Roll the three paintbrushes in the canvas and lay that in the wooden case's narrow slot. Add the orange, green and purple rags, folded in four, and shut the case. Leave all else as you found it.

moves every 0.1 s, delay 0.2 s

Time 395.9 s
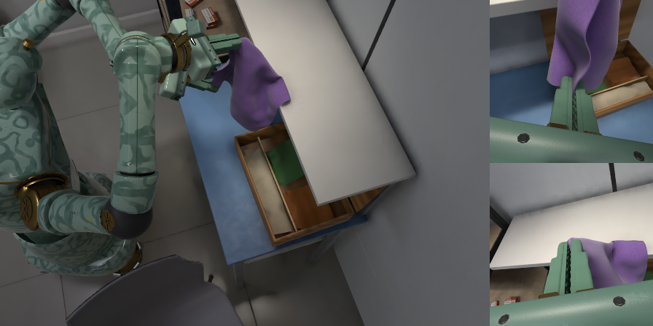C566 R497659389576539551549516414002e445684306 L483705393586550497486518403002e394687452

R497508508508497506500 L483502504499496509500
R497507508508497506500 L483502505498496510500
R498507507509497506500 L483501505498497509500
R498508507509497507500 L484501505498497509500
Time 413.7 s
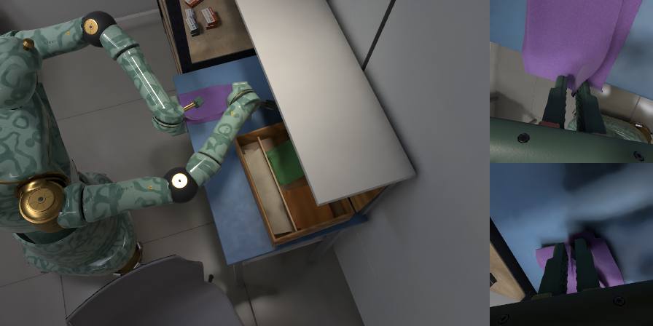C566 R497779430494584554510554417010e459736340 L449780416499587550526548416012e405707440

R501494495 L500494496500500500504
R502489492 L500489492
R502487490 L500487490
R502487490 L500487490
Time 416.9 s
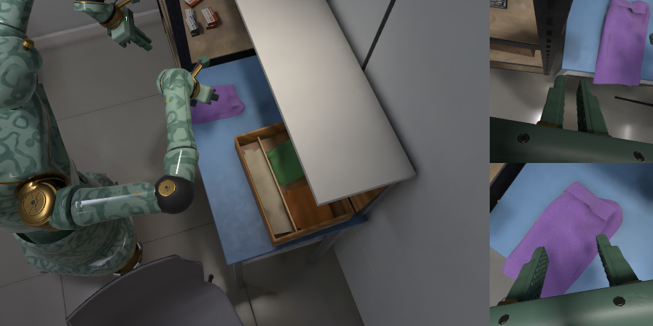C566 R471759422530586542590489458055e460713327 L429742457552586504519493402014e349703505

R484499499495488487504 L494491519501504496500
R484502499493490488500 L494491519501504496500
R485506499491492489504 L495492518501503496500
R485508499490494490500 L497495512
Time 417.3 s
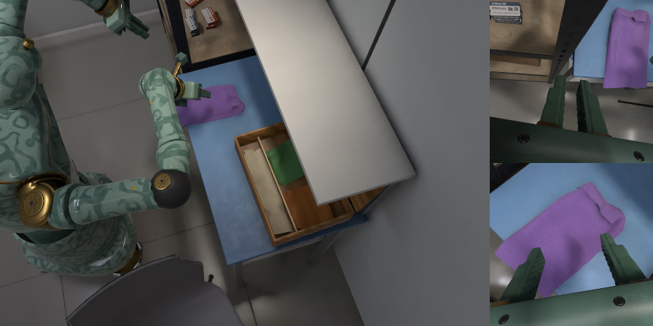C566 R465758422538582542592469476064e459708329 L427738465557582503514494401014e340706508

R485508499491494490504
R485507499491494490500 L499499500501500500500
R485507499491494490504
R484507499490494490500
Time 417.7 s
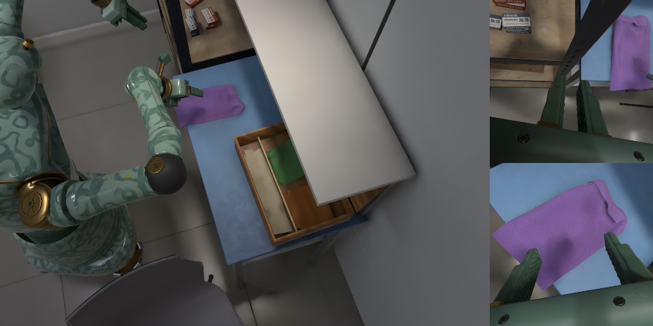C566 R458762422547581535588453491072e456703336 L426736470560580502511494401014e335709509

R485507499490494489504
R485507499490494489500
R485507499490494490505
R484507499491494490500
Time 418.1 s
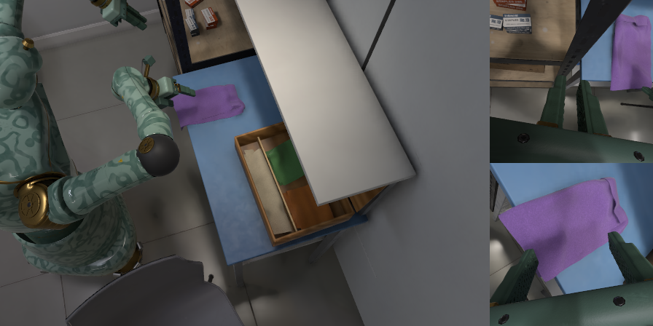C566 R453765422556578529580440506080e452698345 L426736470560580503511495401014e335708509

R486506499492494491500
R491504499494496494500
hold
hold
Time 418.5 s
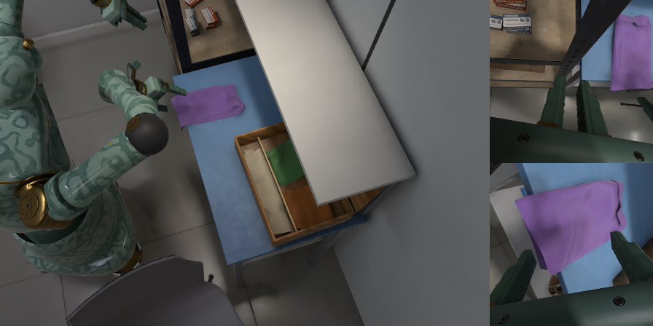C566 R447768422565573524570431521085e446694356 L426736470560580503511495401014e335708509

hold
R500506501
R500513502
R501516502
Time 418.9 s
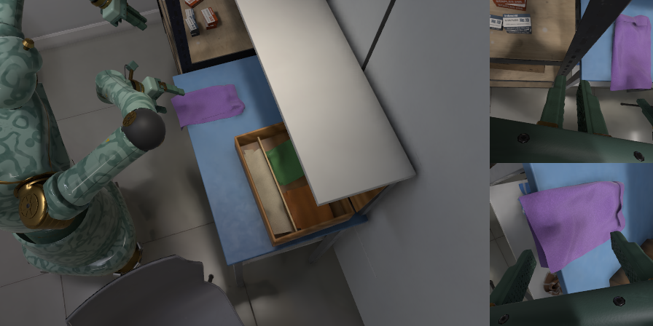C566 R446768422566572523568431524085e445694357 L426736470560580503511495401014e335708509

R502515502
R501515502
R502515502
R505515502
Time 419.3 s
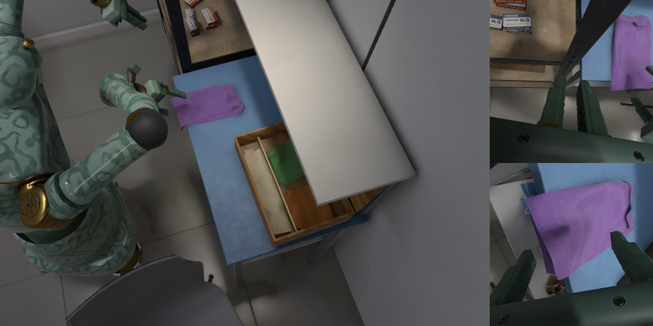C566 R447774422566572523568431523085e446697360 L426736470560580503511495401014e335708509

R510514503
R512513504
R512513504
R512512503
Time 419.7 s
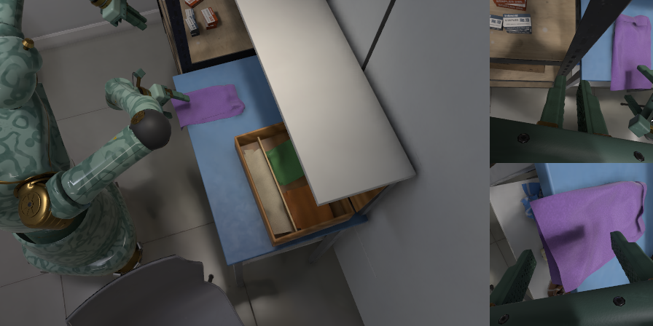C566 R449781424566572523568431524085e447702361 L426736470560580503511495401014e335708509

R511511503
R507502502
R503493501
R500487500
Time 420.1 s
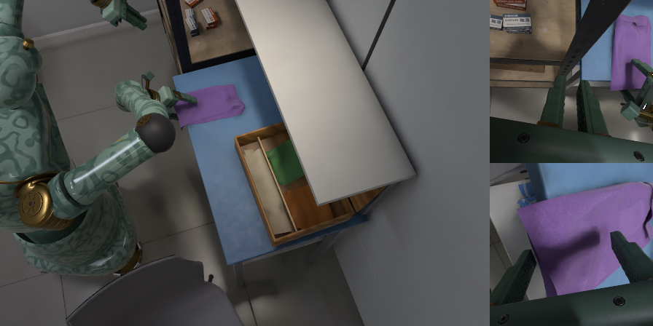C566 R454786425565572523568431524085e449707361 L426736470560580503511495401014e335708509

R500487500
R500488500
R500488500
R500488500
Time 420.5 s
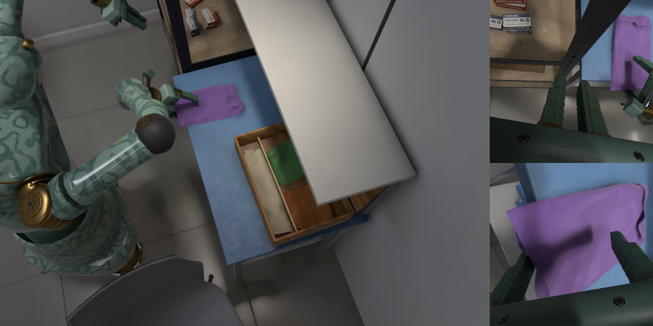C566 R455783426565572523568431524085e449704360 L426736470560580503511495401014e335708509

R500488500
R500492500
R500497499
hold
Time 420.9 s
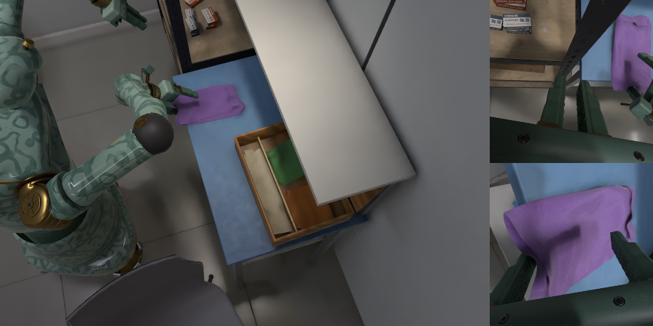C566 R455778426565572523568431524085e448701359 L426736470560580503511495401014e335708509

hold
hold
R498501499500500500488
R496502499500500500476
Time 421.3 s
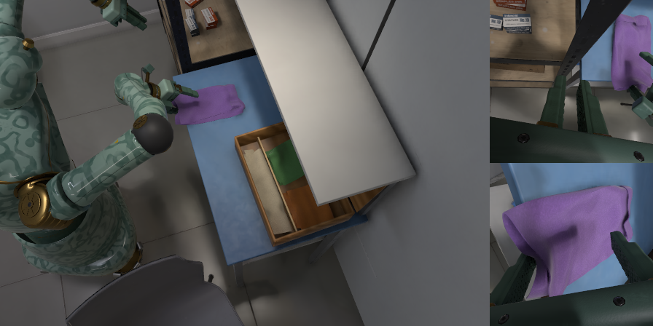C566 R455777426565572523568431523085e448701358 L426736470560580503511495401014e335708509

R496503498
R496503498500500500487
R496503498
R496503499500500500488
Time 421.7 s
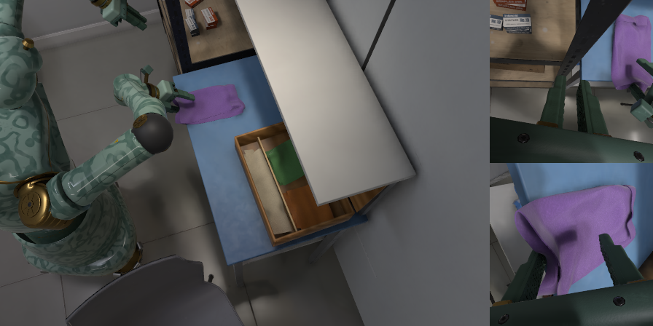C566 R454778425565572523568431524049e448701359 L426736470560580503511495401014e335708509

R496503499
R496502498500500500488
R496502498
R496503498500500500488
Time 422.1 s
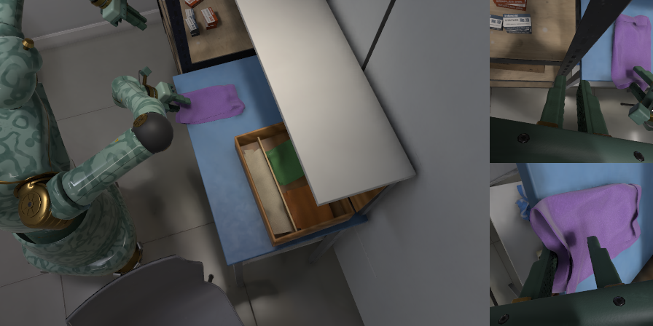C566 R453780425565572523568431524025e448702360 L426736470560580503511495401014e335708509

R496503498
R496503498500500499494
R496503498500500499494
R496503499500500500495
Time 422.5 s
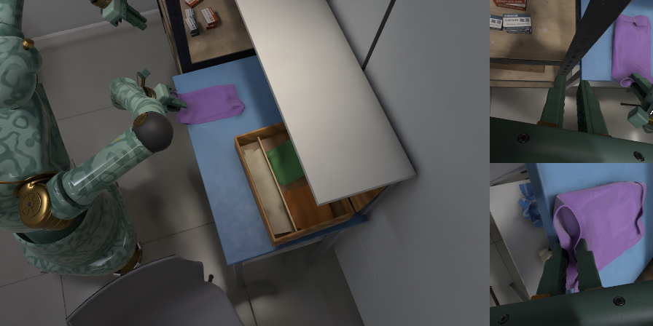C566 R451781424565572523568431524004e448703360 L426736470560580503511495401014e335708509

R497501499
hold
hold
hold
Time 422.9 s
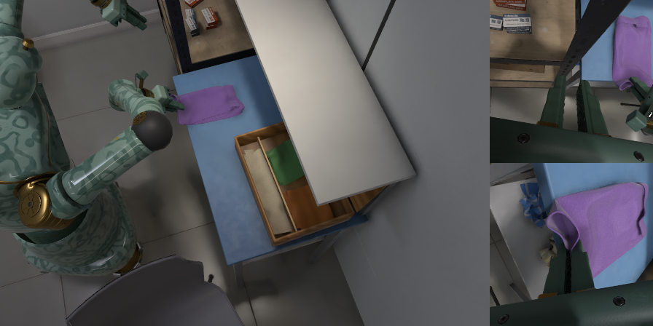C566 R450782424566572523568430523003e447703361 L426736470560580503511495401014e335708509

R498492499499500502500
R497483499499500505500
R497478498498500506500
R496478498498500505500 L500499499
R496478499498500505500
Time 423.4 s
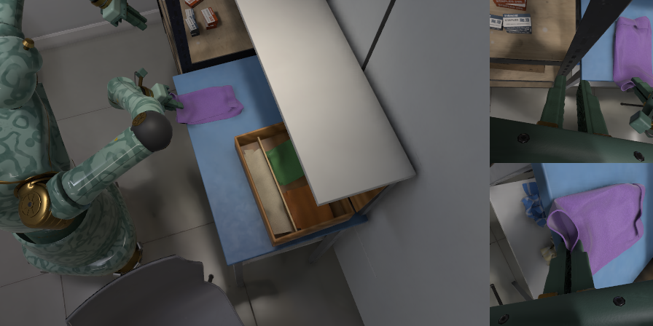C566 R449779424564574522570433524003e448701359 L426736470560580503511495401014e335708509

R496478499498500505500
R496478498498500505500
R495478498498500505500
R495479498499500505500
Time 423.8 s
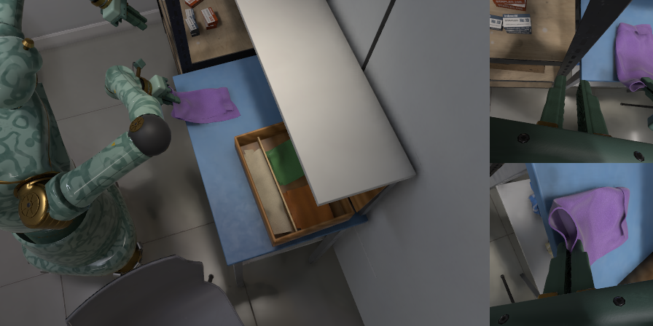C566 R448770423558579520575439526003e448696355 L426736470560580503511495401014e335708509

R496479498499500504500
R496479498498500504500
R496478499498500504500
R495479499498500504500
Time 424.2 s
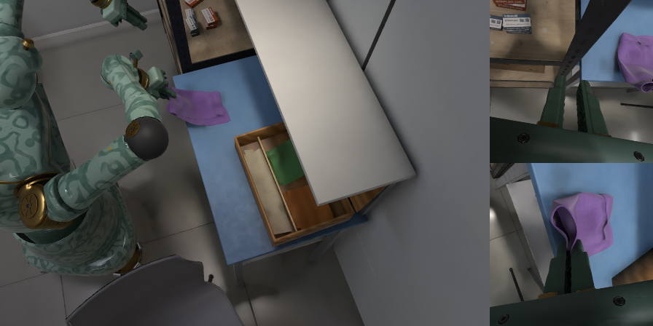C566 R446761422552583519579444527003e447692351 L426736470560580503511495401014e335708509

R495479498499500504500
R495479498499500504500
R495479498498499505500
R496478498498499505500
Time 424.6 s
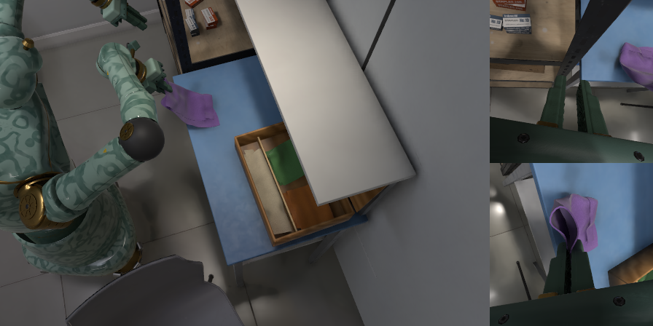C566 R444752422547586517582450529003e446688348 L426736470560580503511495401014e335708509

R496478498498500504500
R495479499499500504500
R495479499499499504500
R496482498498499504500
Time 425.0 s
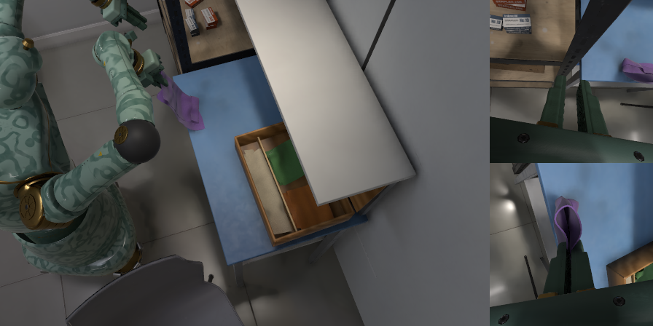C566 R443744421542590515584456530003e444685346 L426736470560580503511495401014e335708509

R496485498498500504500
R495487499499500503500
R495488499499499503500
R495488498499499503500
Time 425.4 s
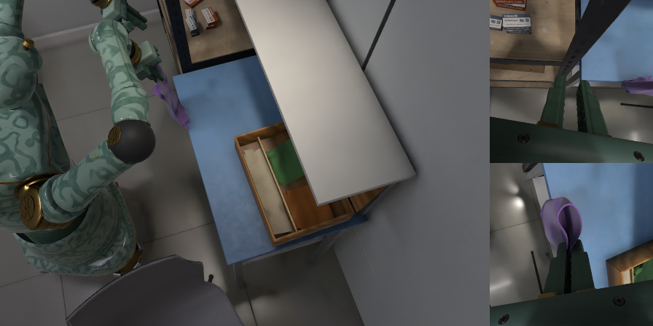C566 R441736421536592513586461532003e443682345 L426736470560580503511495401014e335708509

R496488498498500504500
R496487498498500504500
R496489498499499503500
R497493499
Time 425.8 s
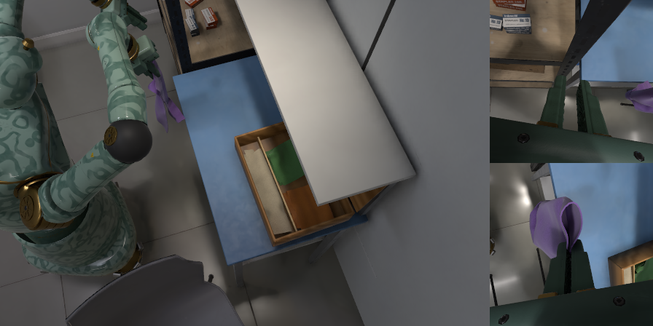C566 R439731420532594512588466533003e441680344 L426736470560580503511495401014e335708509

R498497499500500501500
hold
hold
hold
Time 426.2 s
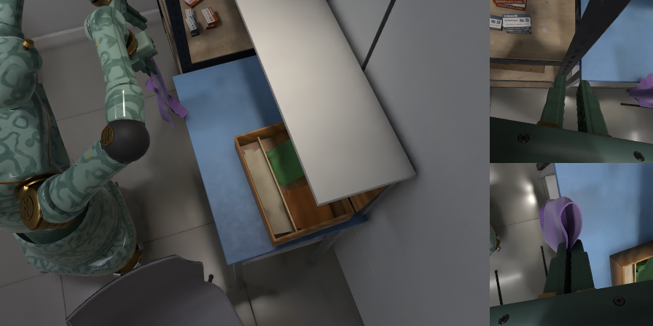C566 R438728420529595512589469534003e441679344 L426736470560580503511495401014e335708509

hold
hold
hold
hold
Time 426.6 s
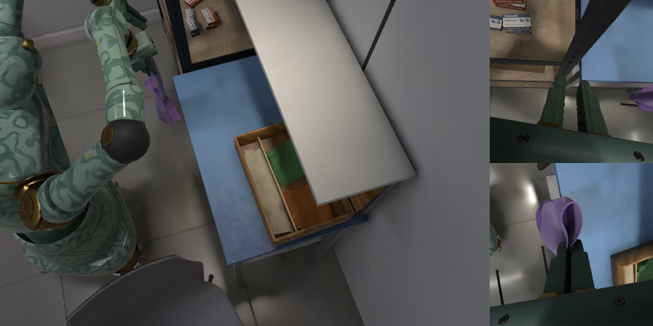C566 R438728420529595512589469534003e441679344 L426736470560580503511495401014e335708509

hold
hold
hold
hold
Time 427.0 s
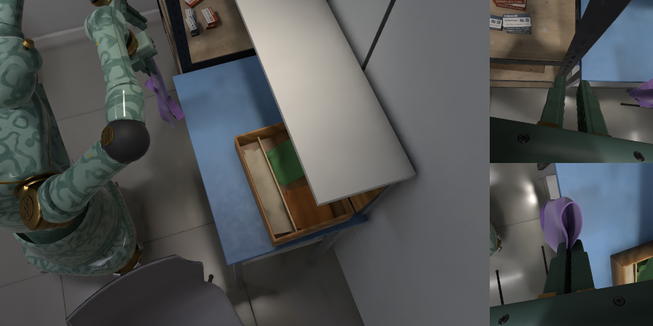C566 R438728420529595512589469534003e441679344 L426736470560580503511495401014e335708509

hold
hold
hold
hold
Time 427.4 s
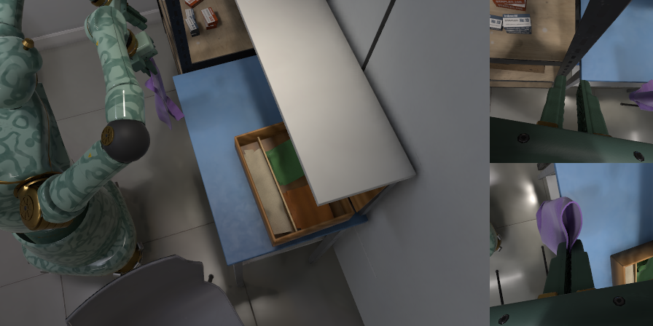C566 R438728420529595512589469534003e441679344 L426736470560580503511495401014e335708509

hold
hold
hold
hold
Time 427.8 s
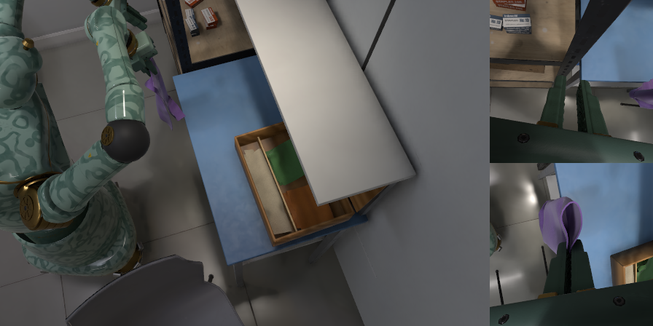C566 R438728420529595512589469534003e441679344 L426736470560580503511495401014e335708509

hold
hold
hold
hold
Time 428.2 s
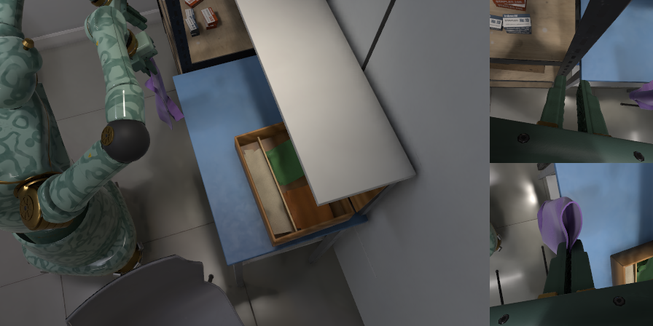C566 R438728420529595512589469534003e441679344 L426736470560580503511495401014e335708509

hold
hold
hold
hold
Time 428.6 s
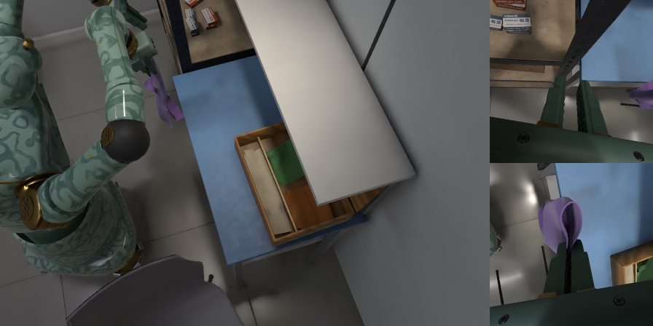C566 R438728420529595512589469534003e441679344 L426736470560580503511495401014e335708509

hold
R498503499
R495507498
R494508498
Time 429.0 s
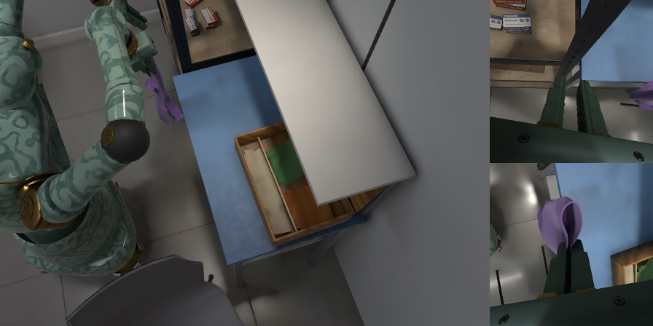C566 R438728420529595512589469534003e441679344 L426736470560580503511495401014e335708509

R494509498
R496510499
R498513499
R499513499
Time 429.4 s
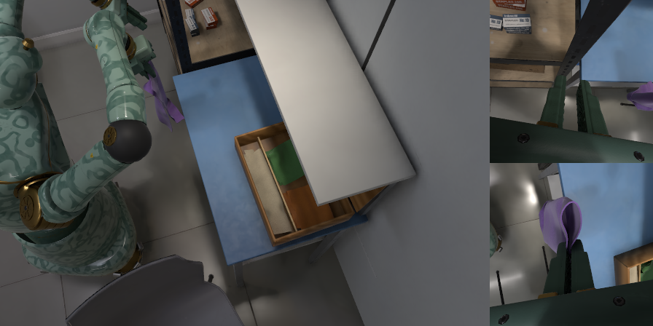C566 R436732419529595512589469534003e441680344 L426736470560580503511495401014e335708509

R499513499500500499500
R499513500
R499514500
R500514499
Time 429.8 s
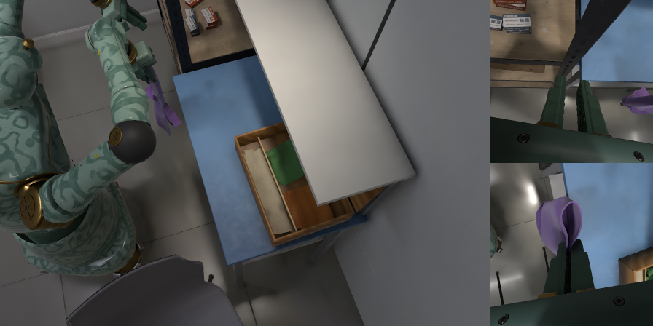C566 R436737419529595512589469534003e443683345 L426736470560580503511495401014e335708509

R501512500500500499500
R505507502
R510503503501500499500
R514501504501501499500
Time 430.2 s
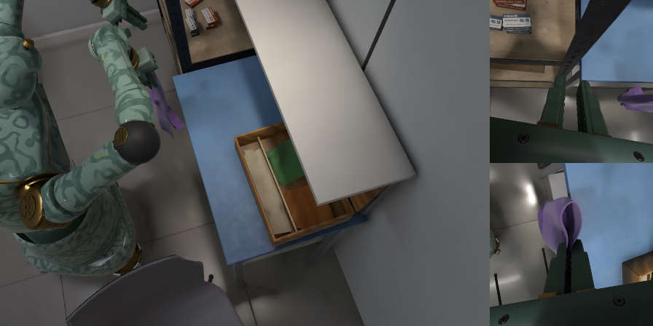C566 R436743419530595512588468534003e445685346 L426736470560580503511495401014e335708509

R515501504
R514500505500501499500
R514500504501501498500
R514500504
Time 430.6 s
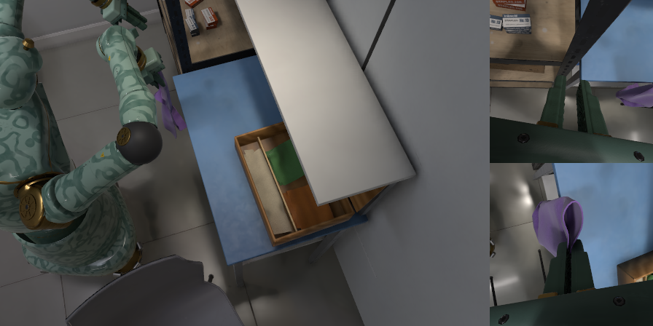C566 R441744421531594512588467533003e446686346 L426736470560580503511495401014e335708509

R515500504
R515501505500500498500
R515503505
R515504505501501498500
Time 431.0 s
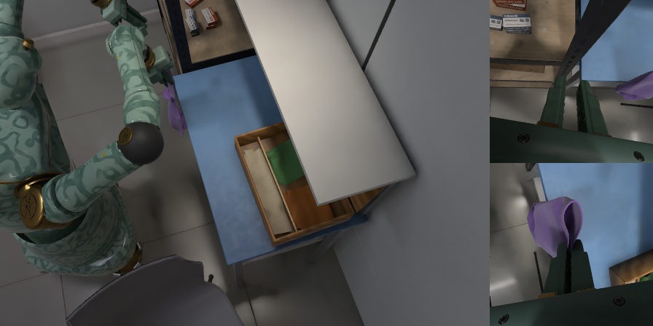C566 R447745423533594512588465532003e446687346 L426736470560580503511495401014e335708509

R515504504501501498500
R515504504501501498500
R514504505501501498500
R515504505501501498500
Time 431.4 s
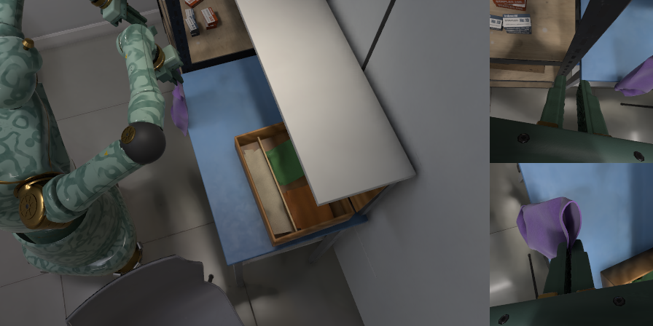C566 R454746425536593513587462531003e447689347 L426736470560580503511495401014e335708509

R514504504501500498500
R513504503
R512505503501500498500
R511505504
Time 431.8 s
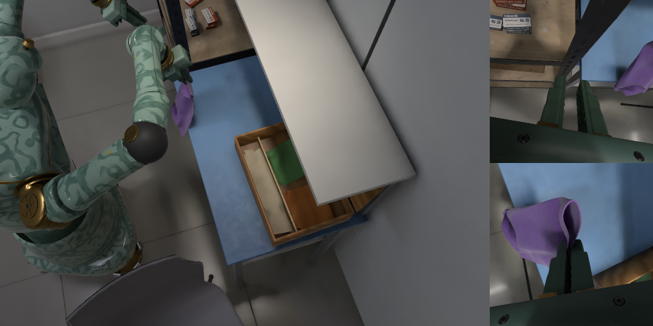C566 R460748427538592513586460530003e448691348 L426736470560580503511495401014e335708509

R511506504500500498500
R511505503501500498500
R511505503501500498500
R510505503
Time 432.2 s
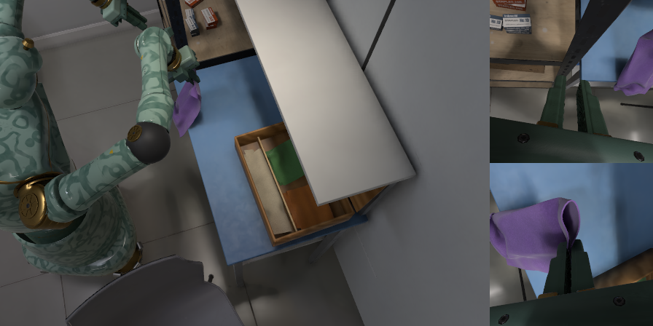C566 R465751429540591514586458530003e448693349 L426736470560580503511495401014e335708509

R510506503501500498500
R511505503
R511505503501500498500
R510505503
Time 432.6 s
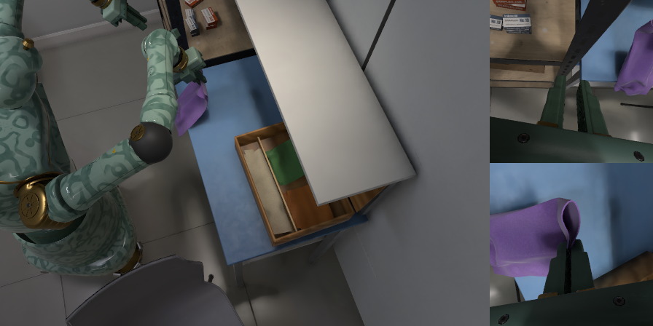C566 R470753430542590515585455529003e449696350 L426736470560580503511495401014e335708509

R510505503500500498500
R506503502
hold
hold
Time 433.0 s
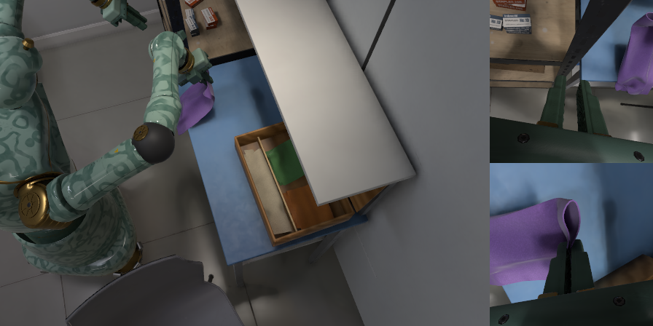C566 R475756431544589515584453529003e450698351 L426736470560580503511495401014e335708509

hold
hold
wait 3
R493492498500500501500 L499501496500504498503
R486486495500500502500 L499502493500509497505
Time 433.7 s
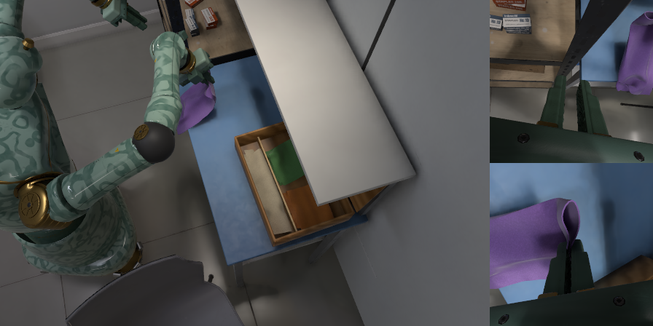C566 R475756431544588515583453529003e450698352 L426736470560580503511495401014e335708509

R482482494499499502500 L499503492500511497500
R482482494499499502500 L499503491500511496500
R483482495499500503500 L499503491500510496500
R482482494499500503500 L499502491501510496504
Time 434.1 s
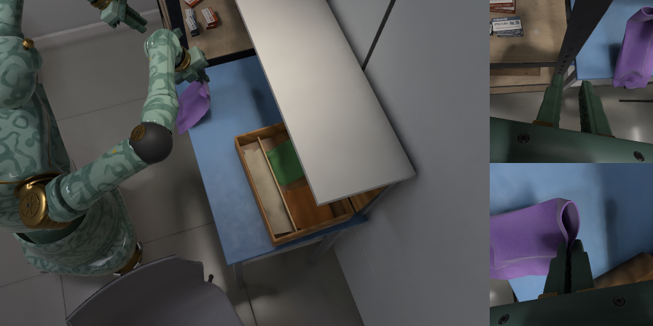C566 R471751430543589515584455530003e449695350 L426737468562578497501495400019e333710509

R482482494 L499503491501511496500
R483483494499500502500 L499503491500511496500
R483483494499500503500 L498503492500510497500
R483483494499499503500 L498502492500510497505
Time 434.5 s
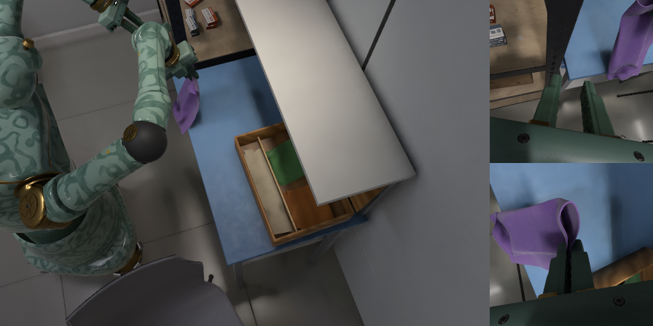C566 R463744428540591514585458531003e447690348 L426739464566575488485496401023e331714510

R484484494499499502500 L499503491501511496500
R484486495 L499503491501511496500
R484486496499500501500 L499503491500511496500
R485486495499500502500 L499503491500510496503e496502500
